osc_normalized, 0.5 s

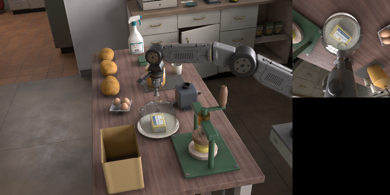R 653 -274 181, 4 3 -100, 79 -61 1, 40. Camera 808 885 908, -8 -84 -53, -99 14 -8

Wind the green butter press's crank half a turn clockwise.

[-0.299, 0.267, 0.359, 0.251, -0.362, -0.003, -1.00]
